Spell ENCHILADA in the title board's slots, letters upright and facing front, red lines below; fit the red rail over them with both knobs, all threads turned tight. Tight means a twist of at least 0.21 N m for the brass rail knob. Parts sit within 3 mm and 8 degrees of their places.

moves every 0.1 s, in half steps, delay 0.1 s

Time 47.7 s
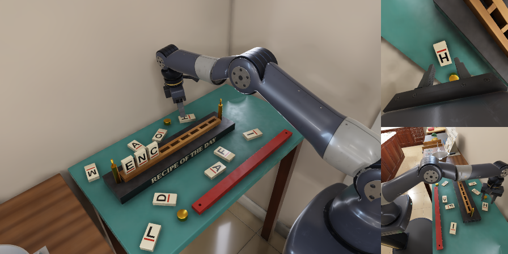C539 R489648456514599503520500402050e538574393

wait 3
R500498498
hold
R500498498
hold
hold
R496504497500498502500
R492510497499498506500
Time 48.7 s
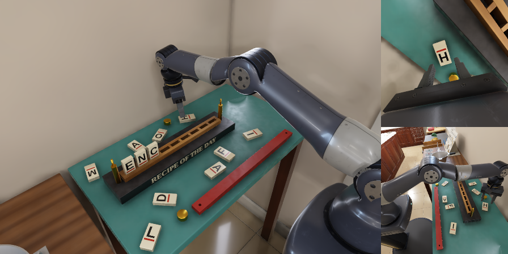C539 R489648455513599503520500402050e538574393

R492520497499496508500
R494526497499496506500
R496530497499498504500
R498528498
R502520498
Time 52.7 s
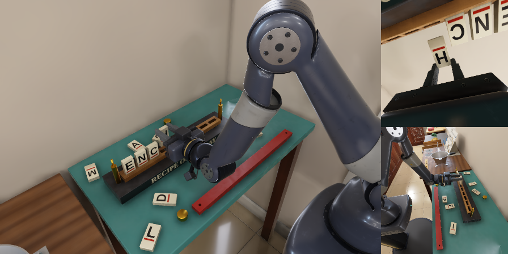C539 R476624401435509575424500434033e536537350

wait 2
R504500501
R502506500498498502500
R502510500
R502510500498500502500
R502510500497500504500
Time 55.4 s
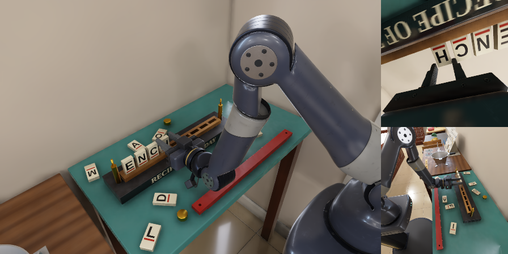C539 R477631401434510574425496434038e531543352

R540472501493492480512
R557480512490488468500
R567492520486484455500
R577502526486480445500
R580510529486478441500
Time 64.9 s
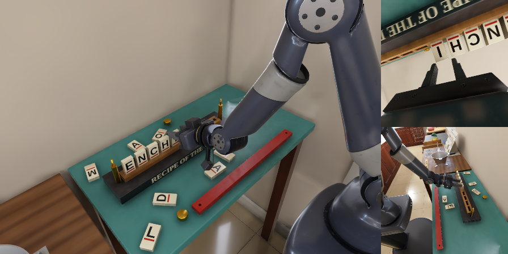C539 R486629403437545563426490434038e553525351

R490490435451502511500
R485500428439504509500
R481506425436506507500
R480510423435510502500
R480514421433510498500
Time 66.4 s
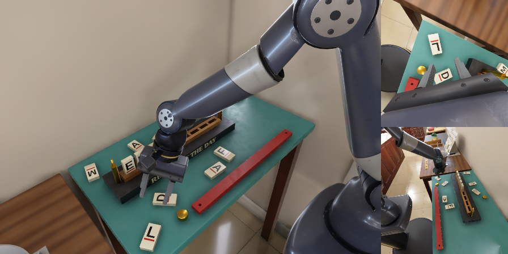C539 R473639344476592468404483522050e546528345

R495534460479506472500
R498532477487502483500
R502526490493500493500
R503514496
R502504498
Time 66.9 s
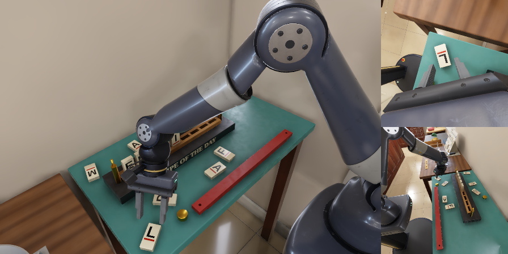C539 R472647338489591459403500525050e537535346

hold
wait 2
R505504505
R507512507500498500500
R507522505
R506528503
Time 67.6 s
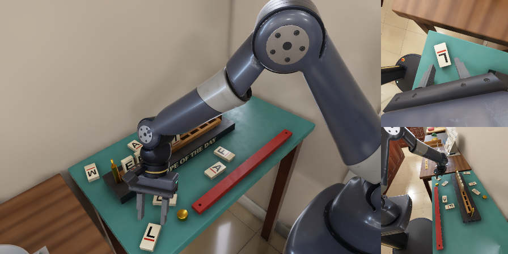C539 R473649339489591459403500524050e536536347

R504528503
R504522503
R502514500
R502510500500500500472
hold
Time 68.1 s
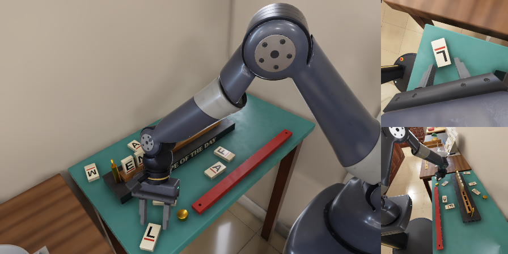C539 R473655339490591459403500524050e533539348

hold
hold
hold
hold
R504496501
R504482503502500502500
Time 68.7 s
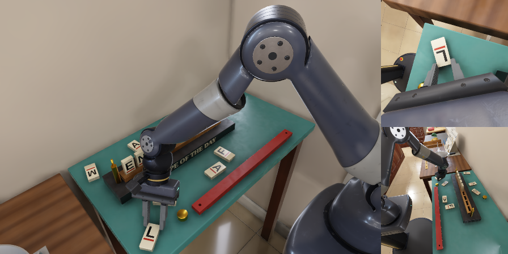C539 R473656339490591459403500524033e533539348

R502466509503502507500
R502448521502504511500
R502432535504506513500
R500418553511508518500
R502408567516508525500
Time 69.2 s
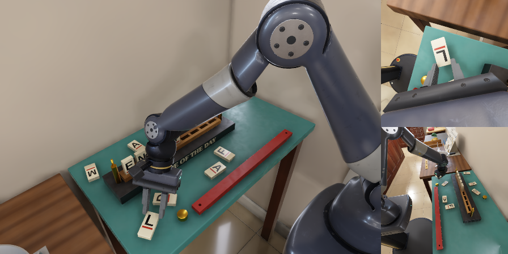C539 R473643345480591462404491528033e544530348

R504406576519508530500
R505404584525506531500
R508408589531506532500
R510414591535504531500
R509416595539504532500
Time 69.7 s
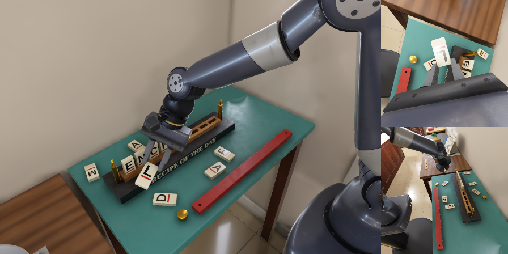C539 R474619367453587484413458527033e565518346

R511420598542504528500
R515424598546504527500
R517430599549502523500
R519436597554502518500
R521442597558502515500
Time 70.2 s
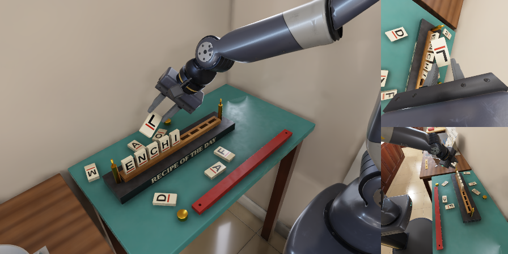C539 R477599393433572519428431505033e578513343

R525452594561502509500
R529466587560502503500
R525482572557500498500
R524496557550500493500
R526508549549502489500
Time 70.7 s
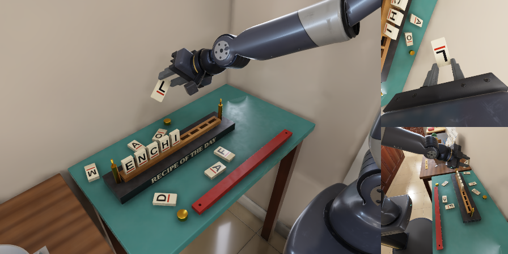C539 R483589416430549552431435468033e580513344

R531526544554500481500
R533548532556498472500
R530572512551494467500
R528588493543492463500
R523596476531490465500
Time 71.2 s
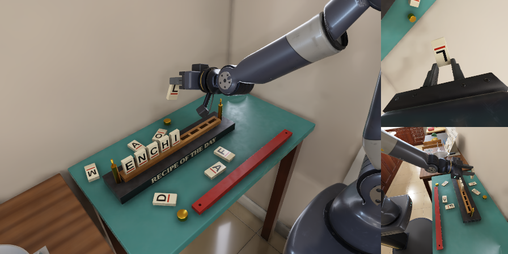C539 R490601424437535570422475442033e569517351

R516596468518490471500
R512586468506492477500
R507568471499494484500
R506546481498496489500
R504528489497498493500
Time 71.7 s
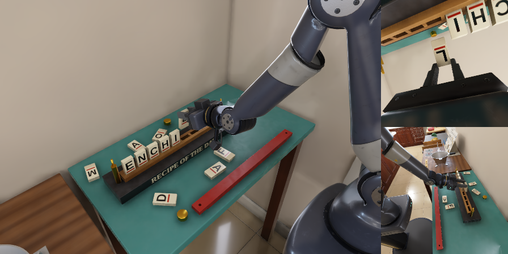C539 R493623416440540569424499435033e558524356

R503514494
hold
hold
hold
R502502502498500502500
R502506502495500503500
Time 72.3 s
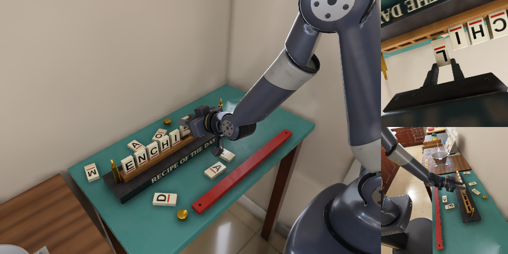C539 R494626415440542568425500434033e557524357

R502510500497500504500
R502510500
R502510500500500502500
R502508500
R502510500
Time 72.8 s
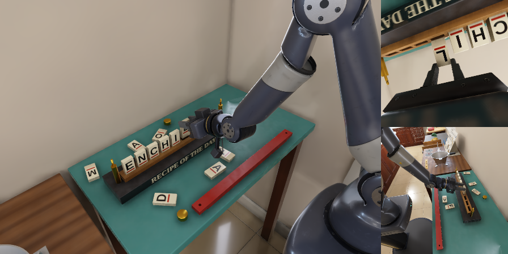C539 R494629415439542567425497434033e555526358

R502510500
R500510500
R500510500
R502510500
R502508500
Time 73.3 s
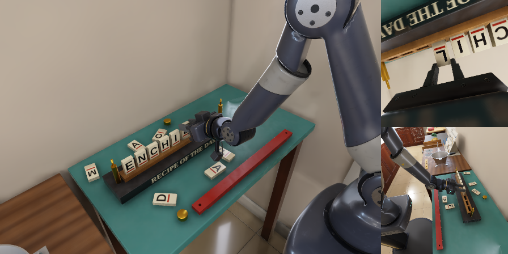C539 R493632415439543567425497434033e553528360

R502508500
hold
R502502500
hold
hold
R502500500500500500510
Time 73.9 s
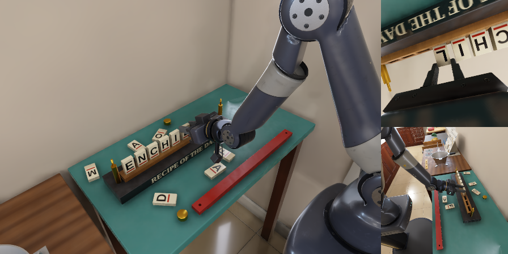C539 R494634415439542567425497434033e552529361

R502500500500500500505
hold
hold
R502492498
R503480492502500502500
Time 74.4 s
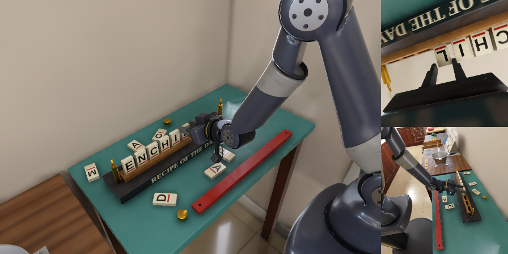C539 R494634415439542567425497434038e552529360

R500470488498498502500
R488468488488494500500
R473476491477490494500
R458490494468488488500
R450504497463488481510
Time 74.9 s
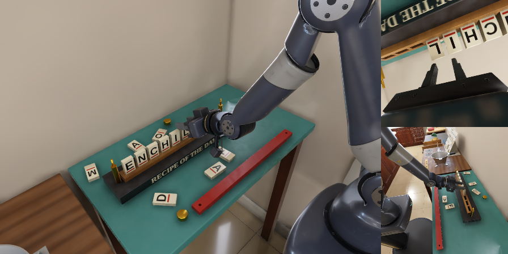C539 R490628413437551559428491431038e559523356

R445512498462488477500
R442516497460486472500
R441518499461486466500
R443520500466488463500
R447522500470488462500
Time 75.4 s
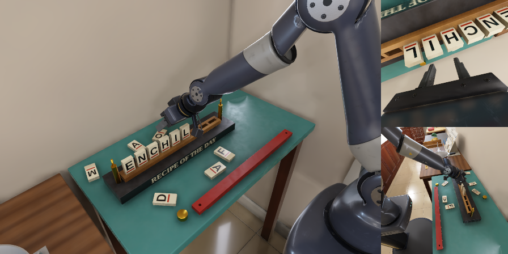C539 R474632413450581529433484428048e553528361

R449522501472490462500
R453520504476492463500
R459520503482494466500
R463520503485496469500
R465520504487498471500
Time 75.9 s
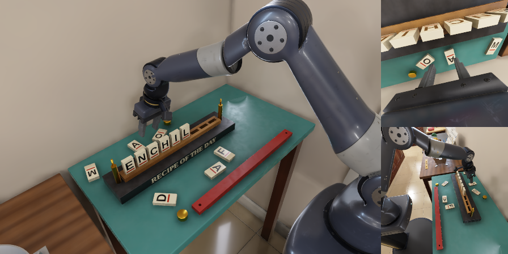C539 R460638413479598507434491425048e536547369

R471522503490498476500
R477524502495498481500
R481526503499500486500
R487528502498502491500
R494528501499500496500
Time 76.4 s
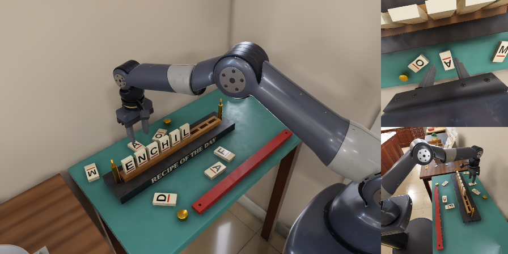C539 R453645414499600501434500425048e524567372

R498518500
R500508500500500500500
hold
hold
hold
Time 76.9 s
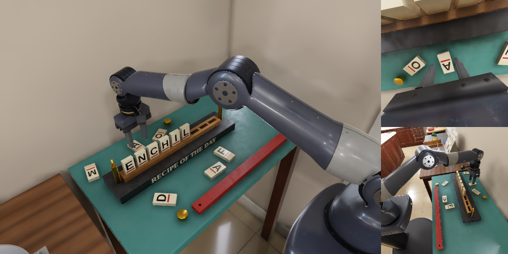C539 R452648414500600500434500425048e523570373

R502504498
R503514496
R503524496500498500500
R502528498
R502526500
R502522500
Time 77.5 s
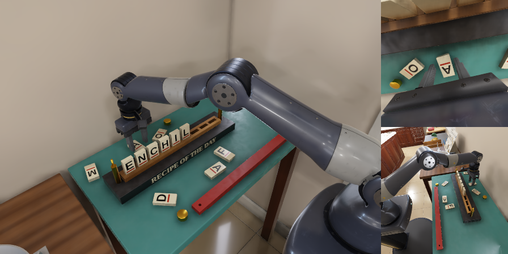C539 R452654414500600500434500425048e522573373

R502516500
R502510498500500500474
hold
hold
hold
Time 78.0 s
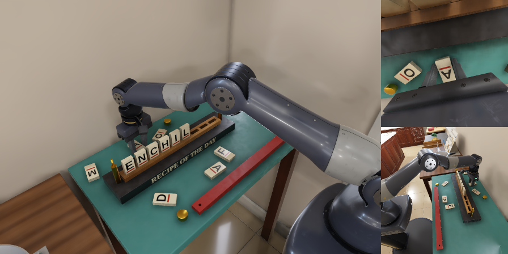C539 R452657414501600500434500425034e522574373

R502494500
R502482500500500502500
R504466499
R509446496501496504500
R514428490503490505500
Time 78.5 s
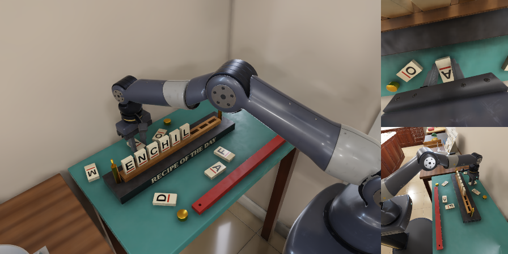C539 R452653414499600500435500424033e524569372

R519410485505480507500
R526400478507472507500
R536398472508462510500
R543404467510452510500
R547420464513446508500
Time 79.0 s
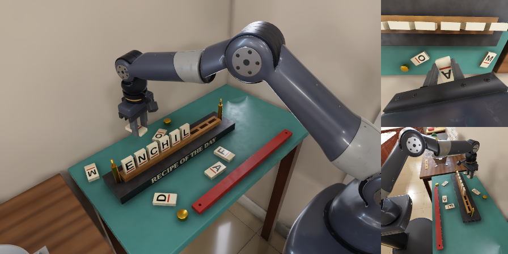C539 R459628408491599505456500410033e537543364

R550434458513442506500
R553458457514442503500
R555478455514440501500
R559500454513438498500
R559520454511438496500
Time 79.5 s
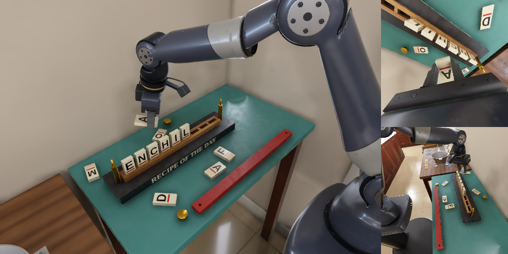C539 R473616397482598510510512401033e553525353

R557544456510440492500
R555562455506442489500
R550580460503446486500
R547592464501452484500
R538596470497462483500
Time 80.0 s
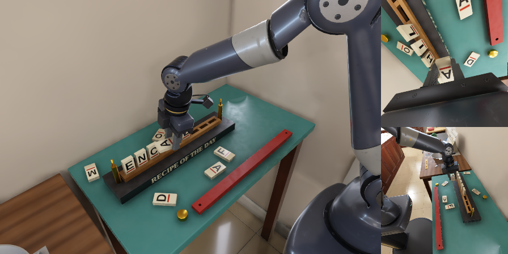C539 R487633385486599507560514421033e554524351

R531594477495472485500
R523584484494482487500
R516568489494490489500
R509544494496496491500
R507530497
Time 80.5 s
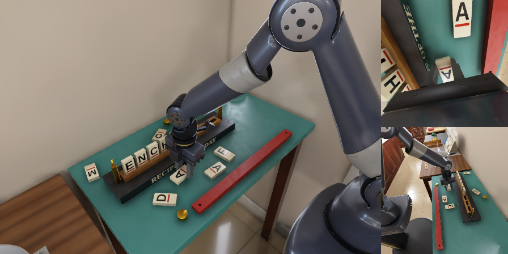C539 R493655381499600500575501434033e543533356

R504512499500500498500
hold
hold
R502500500500500500515
hold
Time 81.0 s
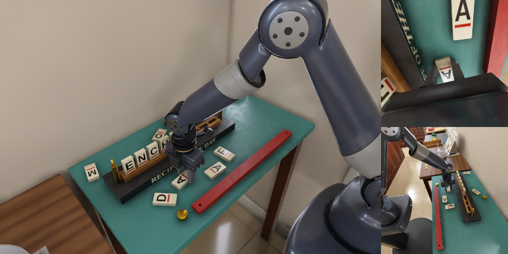C539 R494657380500600500576500434033e542534356

hold
hold
R502496500
R500484500502500502500
R498470500503500505500
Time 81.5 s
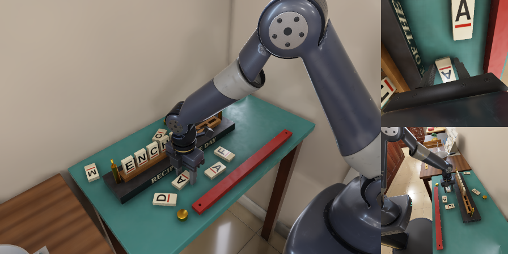C539 R494657380500600500576500434048e543533356

R497452495506500503500
R494440491509500498503
R485430481519500487500
R478432474526500478500
R475456471532502471500
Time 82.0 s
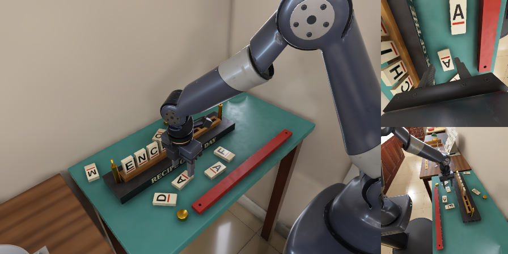C539 R491642377505599511576504435051e547528347

R478488474534504470500
R485520481525502474500
R496538491513502482500
R501538496504500489500
R504526499501500494500
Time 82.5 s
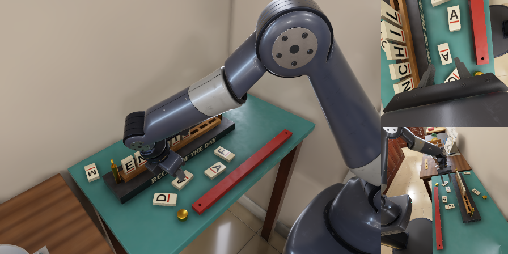C539 R486644372526591532575501434051e534537342

R504514501
R502504500
hold
hold
R502506498
R502514498
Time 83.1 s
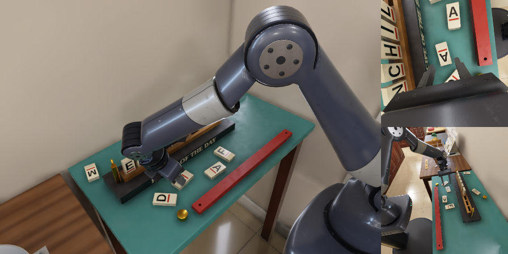C539 R486647372528591532575500434051e533539342

R502524498
R502528500
R504528501
R504524501
R502518500
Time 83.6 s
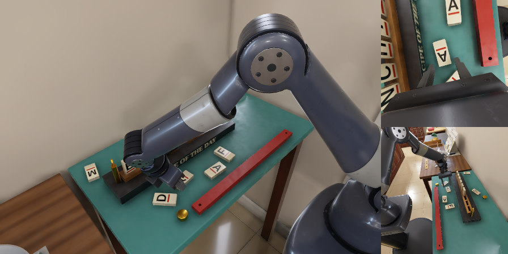C539 R487654372528591532575500434051e530542342

R502510500500500500471
R502504500
hold
hold
hold
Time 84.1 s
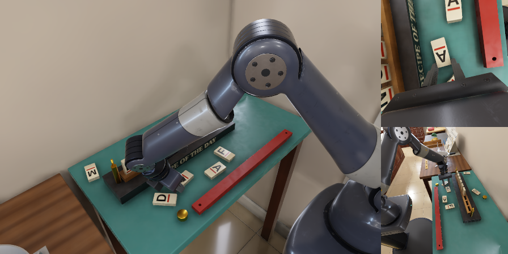C539 R487656372528591532575500434033e529543342

hold
R502496500
R500484502500500502500
R497466506501502506500
R493448515502504513500
R487434526503506519500
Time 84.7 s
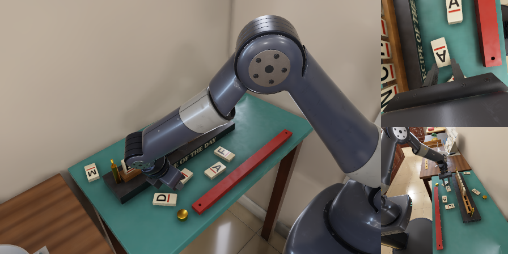C539 R486651373525591532574503433033e533539343

R481420539503510527500
R475408548504516533500
R473406556503518541500
R472406562502520545500
R474408564502522547500
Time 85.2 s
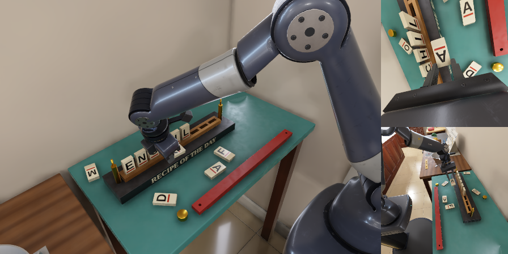C539 R479629385501595532561525425033e548527346

R476412565501522549500
R480416567503522551500
R481418570502524553500
R485422568500526555500
R489426569500528555500
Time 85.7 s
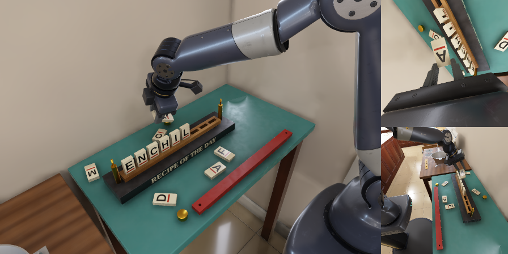C539 R472607403465586537526546415033e562519348

R495432570500528557500
R502442567498528557500
R511452563496528556500
R517464560495530558500
R529480554493532558500
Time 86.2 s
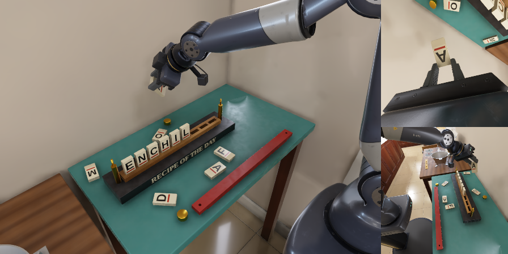C539 R472591421437561548477544413033e570517350

R538498546490532557500
R551524532488532553500
R563548520487532548500
R572570505487532538500
R571584489485526526500
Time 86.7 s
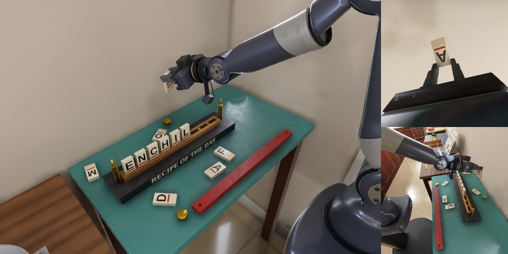C539 R484597430431534563437513424033e570518354

R567592478485522514500
R560592472487516506500
R545580474488508498500
R533564478489504494500
R521548484491502492500
